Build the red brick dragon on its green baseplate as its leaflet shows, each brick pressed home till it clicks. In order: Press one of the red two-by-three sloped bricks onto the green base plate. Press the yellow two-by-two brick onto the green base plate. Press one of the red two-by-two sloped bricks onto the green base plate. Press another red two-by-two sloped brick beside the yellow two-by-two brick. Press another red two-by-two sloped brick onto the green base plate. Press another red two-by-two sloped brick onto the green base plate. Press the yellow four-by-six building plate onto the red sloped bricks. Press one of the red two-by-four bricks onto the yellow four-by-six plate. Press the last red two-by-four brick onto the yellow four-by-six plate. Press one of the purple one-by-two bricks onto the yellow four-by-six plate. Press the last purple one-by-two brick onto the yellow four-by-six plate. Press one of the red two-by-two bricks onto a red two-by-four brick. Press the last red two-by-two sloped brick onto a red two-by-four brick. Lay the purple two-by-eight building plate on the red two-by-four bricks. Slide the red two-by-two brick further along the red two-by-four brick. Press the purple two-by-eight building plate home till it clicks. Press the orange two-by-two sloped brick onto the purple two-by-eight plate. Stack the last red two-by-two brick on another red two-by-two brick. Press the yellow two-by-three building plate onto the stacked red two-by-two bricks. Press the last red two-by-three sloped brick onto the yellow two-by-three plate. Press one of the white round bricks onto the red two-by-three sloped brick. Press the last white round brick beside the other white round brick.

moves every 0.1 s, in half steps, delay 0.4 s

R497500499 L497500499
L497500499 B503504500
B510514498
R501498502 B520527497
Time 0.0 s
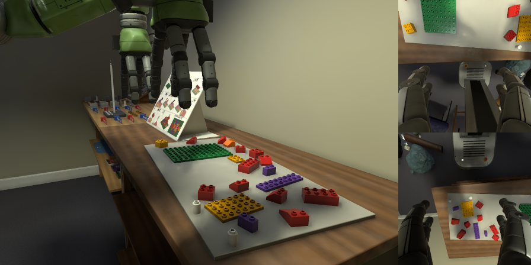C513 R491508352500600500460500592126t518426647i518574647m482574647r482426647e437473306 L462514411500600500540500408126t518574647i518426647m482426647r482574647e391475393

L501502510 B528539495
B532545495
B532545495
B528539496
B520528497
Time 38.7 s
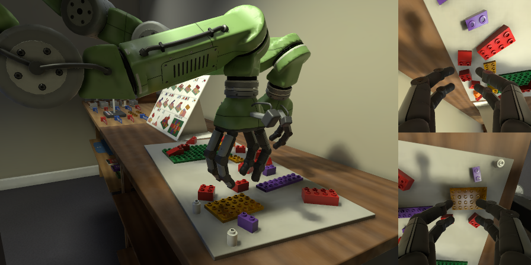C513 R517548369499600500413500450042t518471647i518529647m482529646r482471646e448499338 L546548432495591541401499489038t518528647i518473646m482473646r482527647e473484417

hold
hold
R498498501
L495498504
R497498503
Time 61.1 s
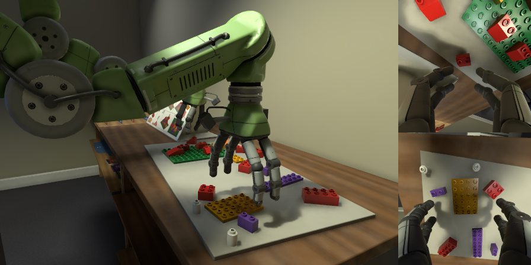C513 R519550368500600500450500586117t518434647i518568647m482568647r482432647e451508339 L489549486477596513455501411041t518528646i518472647m482472646r482528647e436501443

Rt500506500i500489500m500490500r500511498 L511502500518578504500
Rt500507500i500489496m500490497r500511494 L511502500523578507500
Rt500508500i500489492m500489493r500508494 L511502500525574510500
Rt500508498i500495495m500495496r500505493 L510506499523564511500
Rt500508495i500497495m500496494 L508508499520550510500
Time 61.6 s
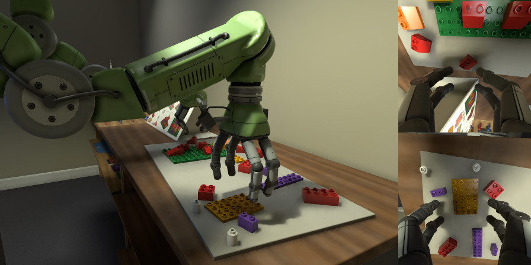C513 R519550368500600500450500586088t518446647i518550647m482551647r482451647e451508339 L493549486497594533406508468042t518529646i518471647m482471646r482529647e427507437

Rt500508492i500499497m500498496 L504508499512528504500
Rt500504502i500491496m500490495r500508498 L500506500
Rt500499501i500500499m500500499r500501500
Rt500502498i500499500m500499500r500502500
Rt500509496i500492499m500492499r500508498 L497498499500500500500
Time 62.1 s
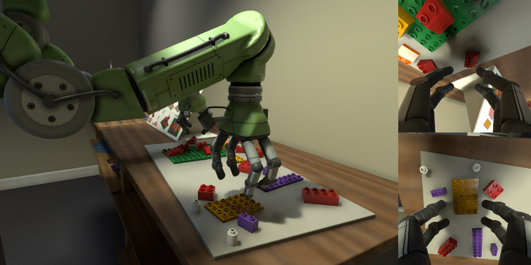C513 R519550368500600500450500586063t518459643i518538640m482539641r482462638e451508339 L496550487513587548403500525042t518529646i518471647m482471646r482529647e418511432

Rt500501497i500502500m500502500r500497500
Rt500499497 L497498499499502503500
L496494499498514513500
L494488500495528527500
L492488501491542541500
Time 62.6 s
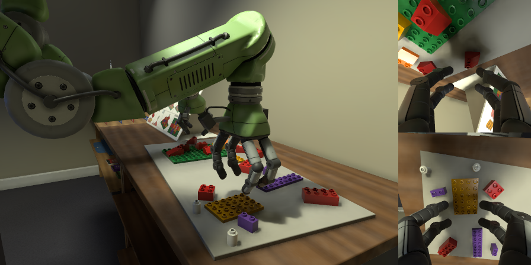C513 R519550368500600500450500586050t518466640i518532638m482532638r482469637e451508339 L496551487513587548404500526042t518529646i518471647m482471646r482529647e417512431

Ri500501500 L490490501487552549500
L489490500484558550500
L489490498479560550500
L489492500476562547500
L489494500473562545500
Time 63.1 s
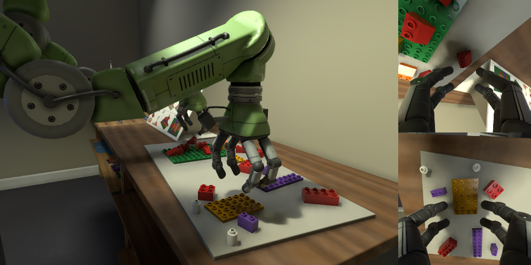C513 R519550368500600500450500586058t518463638i518537638m482537638r482463638e451508339 L495550487504591542414481548042t518529646i518471647m482471646r482529647e421509433

L489496500473562543500
L489496500470562540500
L489496500466560537500
L489496500464558536500
L489500500466552531500
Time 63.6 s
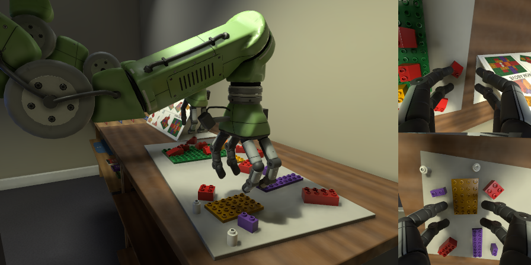C513 R519550368500600500450500586058t518463638i518537638m482537638r482463638e451508339 L492548486483595527465469588042t518529646i518471647m482471646r482529647e431499438

L491502499472542523500
L493504498483524512500
L497504499
L497504499
hold
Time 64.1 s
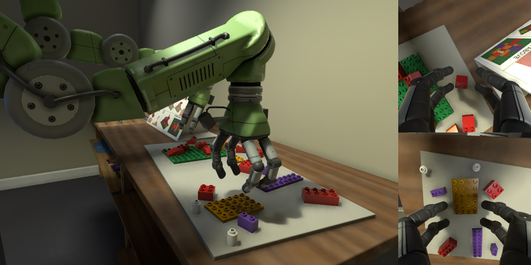C513 R519550368500600500450500586058t518463638i518537638m482537638r482463638e451508339 L489548486463592512520495598042t518529646i518471647m482471646r482529647e442487445

hold
hold
Re503502501 L500514500e504494501
L501528497502498499500
L499534498
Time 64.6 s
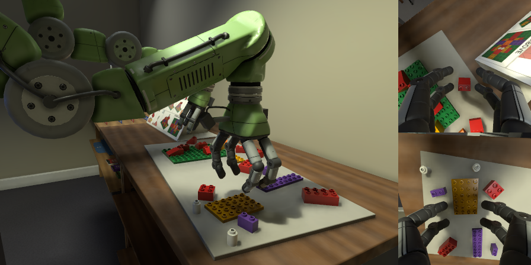C513 R519550368500600500450500586058t518463638i518537638m482537638r482463638e451508339 L489549486461591511526500596042t518529646i518471647m482471646r482529647e444486446

L499532498499498498500t500498500i500503500m500502500r500497500
L498524501t500495500i500505500m500505500r500495500
L498516501i500505500r500495500
L497508499t500496500i500505500m500505500r500495500
Lt500496500i500505500m500505500r500495500
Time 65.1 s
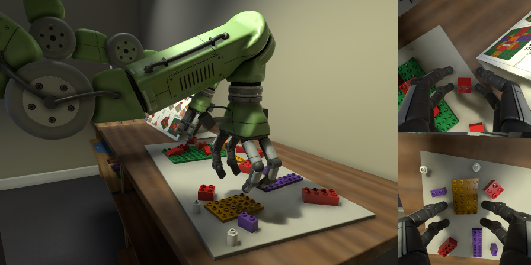C513 R519550368500600500450500586058t518463638i518537638m482537638r482463638e451508339 L489555486460591511526500597042t518529646i518471647m482471646r482529647e444486446

Li500505499m500504499r500496499
Lt500490497i500515495m500514495r500485495
Lt500484494i500523490m500524490r500475490
L500494500r500476490
L499476498502498499500t500507503i500490504m500501501r500500501
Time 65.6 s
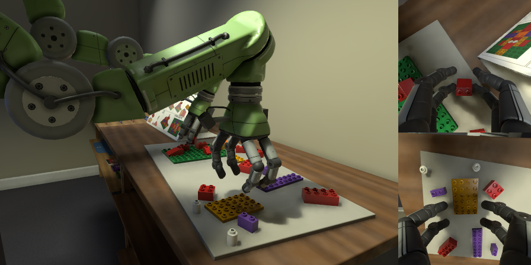C513 R519550368500600500450500586058t518463638i518537638m482537638r482463638e451508339 L489558486461592510525500597028t518522646i518478647m482477647r482523647e444489446

L500460494501492497500r500500501
L499454479503474490500m500502501
L499458462507452485500t500499501i500499502m500501500r500499500
L502466451508434480500t500495500m500500499
L504476444508424480500
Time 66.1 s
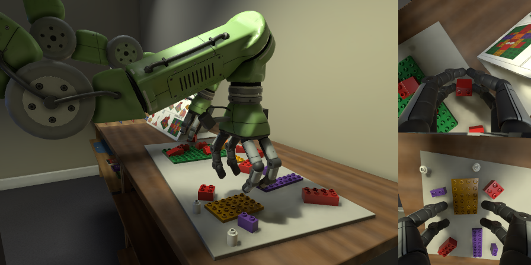C513 R519550368500600500450500586058t518463638i518537638m482537638r482463638e451508339 L489555486461592510524499597007t518513644i518491643m482477646r482521647e444488446

Re503502501 L505482441504420482500t500495500i500505500e469514483
L505486441500420483500t500495500i500505500e469512483
L505490441497418486500i500505500m500499500e467514484
L503492442495418487500t500495500i500505500e467518484
L503494442492418490500t500495500i500505500r500499499e467522484
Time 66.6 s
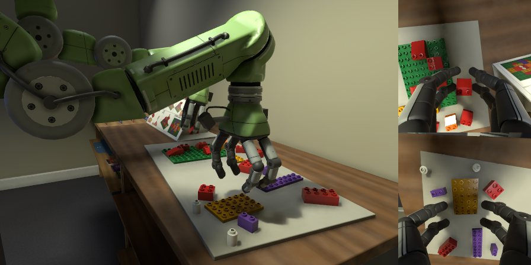C513 R519550368500600500450500586058t518463638i518537638m482537638r482463638e451508339 L490546474474596500473493596013t518515646i518485646m482476646r482522647e438489443

Re495484498 L503498442489418493500t500495500i500505500
L505500441486418496500t501500500i500501499m500501500r500497499
L505502441482418498500t500495497i500509495m500510497r500488496
L503508442479418501500t500487492i500520488m500523492r500476491
L504510444477420502500t500479487i500530481m500534485r500466483
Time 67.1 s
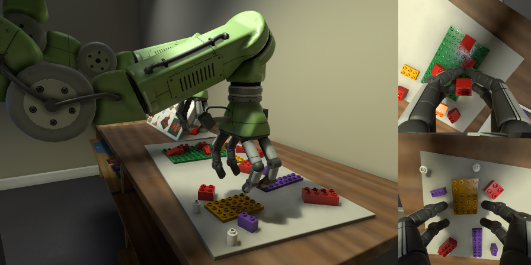C513 R519550368500600500450500586058t518463638i518537638m482537638r482463638e451509339 L492544459492598483415502553000t518507647i518492647m482475646r482522647e428493438

L502516446476428504500t500485492i500523487m500526490r500474489
L501524455479440505500t500493496i500512494m500516495r500484494
L501532472486462503500t500500499i500502499m500505499r500495499
L500536487494484500500t500502500i500499500m500504499r500496499
L499528496498496501500m500504499r500496499
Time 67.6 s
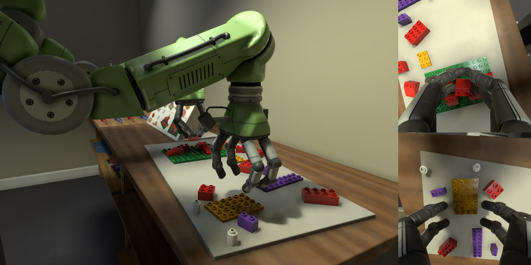C513 R519550368500600500450500586058t518463638i518537638m482537638r482463638e450507339 L494546444508595469401505489000t518505645i518495645m482477646r482518646e420505434

L499516498
L498506501t500495498i500507497m500511497r500490497
Lt500486493i500519489m500524491r500477490
Lt500479488i500529481m500535484r500465482
Lt500486492i500521488m500527490r500473488
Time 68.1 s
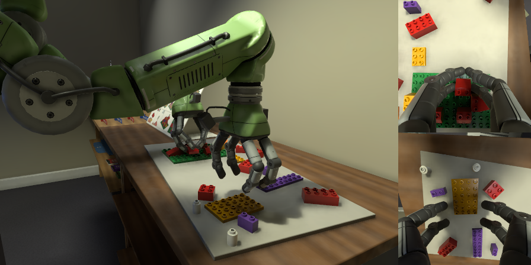C513 R519550368500600500450500586058t518463638i518537638m482537638r482463638e450507339 L495553438516592463408500460000t518508645i518493645m482475646r482519646e415512432

Lt500493496i500511495m500517495r500483494
Lt500501500i500501500m500506499r500494498
Lt500503500i500498501m500504499r500496499
Li500498501r500496499
hold
Lt500492497i500510495m500516495r500484495
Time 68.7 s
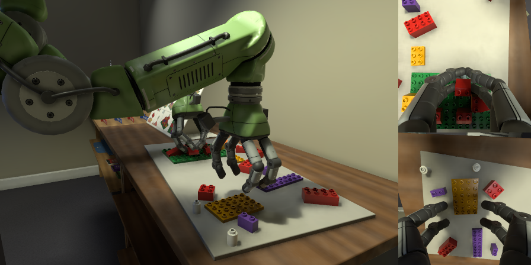C513 R519550368500600500450500586058t518463638i518537638m482537638r482463638e450507339 L495554438516592463408500460000t518506645i518495644m482476646r482518646e415513432

Lt500483491i500523486m500529488r500472487
Lt500479488i500528481m500535483r500465482
Lt500487493i500520488m500527489r500474488
Lt500494497i500510495m500517495r500484494
Lt500501500i500500501m500506499r500494498
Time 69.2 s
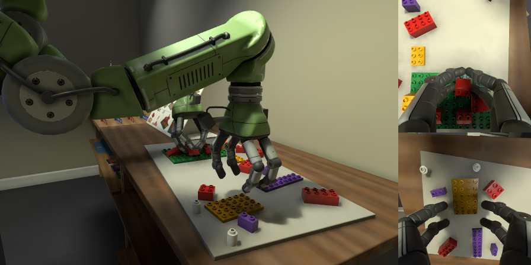C513 R519550368500600500450500586058t518463638i518537638m482537638r482463638e450507339 L495554438516592463408500460000t518508644i518494645m482476646r482519646e415513432

L497500499500498500500t500503501i500497501m500504499r500496499
L494500502t500503501i500497501m500504499r500496499
L491500503500496500500
L492502503t500493497i500509496m500515496r500486495
Lt500484492i500522487m500528489r500473488
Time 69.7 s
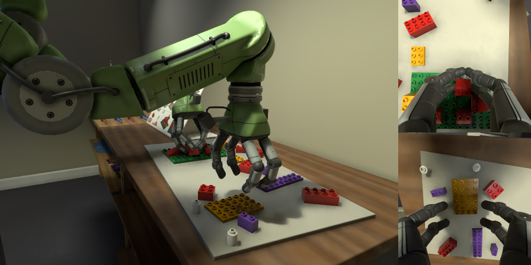C513 R519550368500600500450500586058t518463638i518537638m482537638r482463638e450507339 L495554438516592463408500460000t518507644i518494645m482476646r482519646e415513432

L498502501t500479488i500529481m500536483r500465481
L498504501t500485492i500521487m500529488r500472486
L498504501t500493496i500511494m500519493r500481492
L498504501t501500500i500501500m500508498r500492498
L498506501t500504501i500496502m500504499r500496499
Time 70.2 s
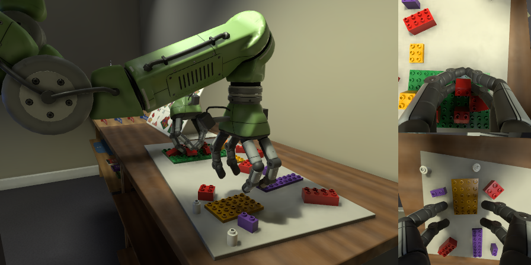C513 R519550368500600500450500586058t518463638i518537638m482537638r482463638e450507339 L493555438516592463409499458000t518506644i518495643m482477646r482519646e414513431

L497510499m500504499r500496499
L497516499
L497520499t500493497i500509496m500514496r500486495
L497522499t500484492i500522487m500527490r500473488
L497526499t500479489i500529481m500534485r500465483
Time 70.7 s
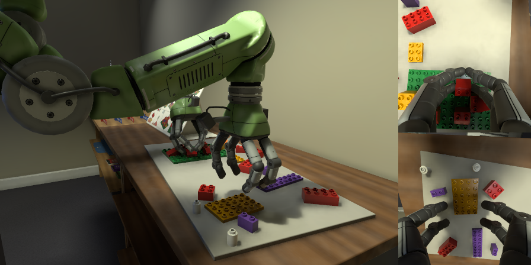C513 R519550368500600500450500586058t518463638i518537638m482537638r482463638e450507339 L493556439516592463409500458000t518508644i518493645m482476646r482520646e414513431

L496526499t500485493i500521488m500528490r500472488
L496522499t500493497i500511494m500518495r500481494
L496514499t500501500i500502500m500508499r500492499
L497506499t500504501i500497502m500503501r500496501
L498500501i500497501r500496500
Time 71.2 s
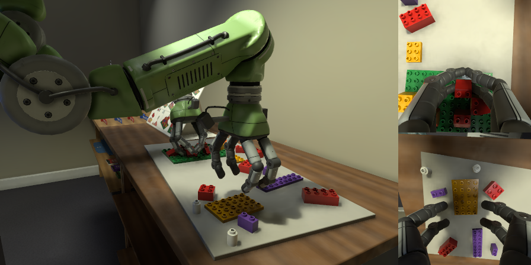C513 R519550368500600500450500586058t518463638i518537638m482537638r482463638e451507339 L494557438517592464409501458000t518505643i518495643m482477645r482519645e414514431

L497496499
L497498499t500493497i500509495m500514496r500486495
Lt500484492i500522487m500527489r500473488
Lt500479488i500528481m500535483r500465482
Lt500486492i500520488m500528488r500472487
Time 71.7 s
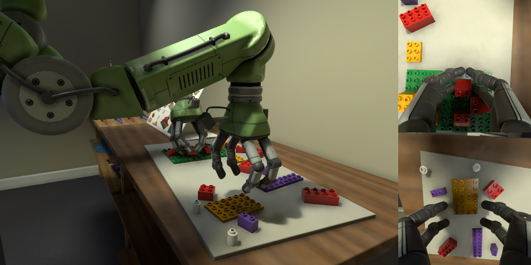C513 R519550368500600500450500586058t518463638i518537638m482537638r482463638e451507339 L494557439516592464409500458001t518509645i518493645m482476646r482520646e414514431

Lt500493497i500511495m500519494r500481493
Lt500501500i500501500m500508498r500492498
Lt500504501i500496502m500504499r500496499
Lr500496499
Lt500501500i500499501m500506499r500494498
L499498498t500490496i500514493m500520494r500481493
Lt500487494i500517491m500523492r500478491
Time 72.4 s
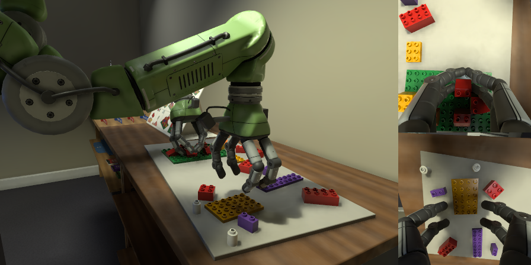C513 R519550368500600500450500586058t518463638i518537638m482537638r482463638e450507339 L493557438516592463409500458000t518507644i518495644m482477646r482519646e414514431

L498496501t500498499i500504497m500515496r500486495
L498494501t500514502i500486502m500504499r500499499
Lt500523502i500476503m500497500r500506500
Lt500520502m500497500r500507500
Lt500510501i500486502r500507500
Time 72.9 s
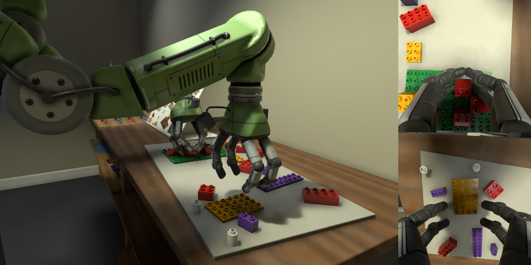C513 R519550368500600500450500586058t518463638i518537638m482537638r482463638e450507339 L493557438516592463409499458000t518506643i518495644m482477646r482519646e414514431

L497498499i500495501r500503501
Li500499500r500501500
L500496500t500499500r500499500
L501492502i500501500
L501490502t500498500i500503500m500503500r500496500
